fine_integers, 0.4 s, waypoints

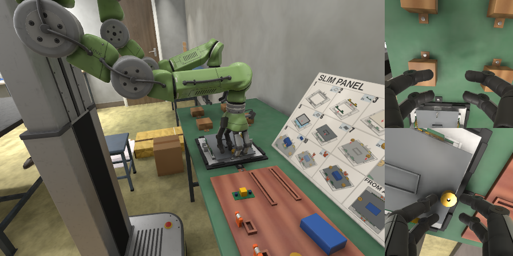R 451 -90 36, -9 -4 -100, 47 -88 -1, 34, tips 19 -25 147, 18 25 146, -18 25 147, -18 -25 147. L 460 266 98, 0 0 -100, 99 13 0, 45, tips 19 30 130, 18 -30 130, -18 -30 130, -18 30 130. Base. Camera 303 -667 411, 3 91 -42, 99 -7 -8
45140,-9040,3555,30326,7520,-1444,3442,1875,-2528,14692,1842,2514,14615,-1842,2489,14653,-1842,-2541,14709,46047,26596,9845,20694,23637,-31,4460,1860,3036,13023,1842,-3024,13045,-1842,-3002,13044,-1842,3023,13041,0,0,0

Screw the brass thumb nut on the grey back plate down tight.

45601,-9709,3331,27659,14105,-1390,3457,1815,-2482,14718,1842,2537,14561,-1842,2496,14648,-1842,-2533,14714,46057,26574,9863,20694,23637,-28,4471,1858,3107,13020,1842,-2961,13034,-1842,-3011,13035,-1842,2979,13031,-18,-10,-4
